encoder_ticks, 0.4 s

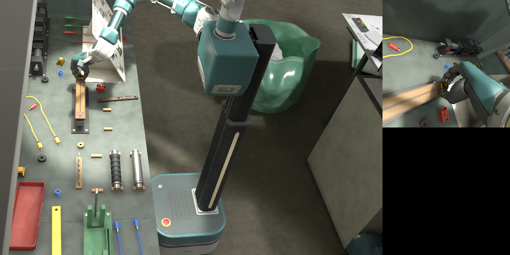R joints 93 46 -118 108 -132 81 -60, 542 -218 94, -1 -1 -100, 69 -72 0, 18, tips 14 30 124, 24 62 126, 6 62 125, -10 40 60, -21 39 54. Torso joints 744. Base. Camera 574 1259 1389, -25 -65 -72, -97 18 18
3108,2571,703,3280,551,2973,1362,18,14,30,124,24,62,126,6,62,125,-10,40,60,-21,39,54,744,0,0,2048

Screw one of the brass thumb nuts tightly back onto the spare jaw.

3047,2435,802,3047,820,3222,1740,3,18,45,119,23,53,123,6,54,122,-10,41,57,-22,41,51,742,0,0,2048
